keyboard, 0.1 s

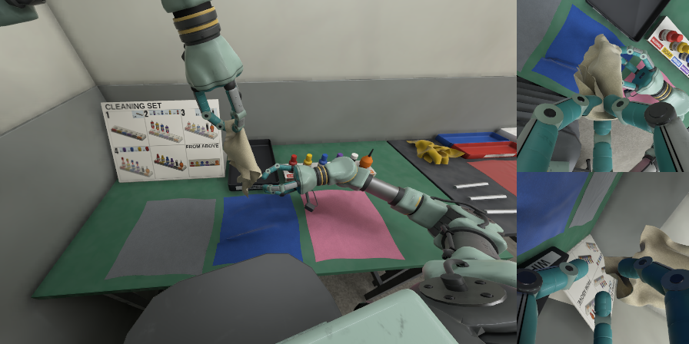R 28 403 371, -98 17 -6, -17 -98 -1, 34, tips 0 -25 147, 22 13 147, -22 13 147. L -53 176 332, 19 98 9, 33 -15 93, 1, tips 0 9 145, 7 -5 145, -7 -5 144. Base. Head -17 43. Camera 507, 0 68 73, 100 0 0

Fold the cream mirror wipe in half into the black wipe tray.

L> x1
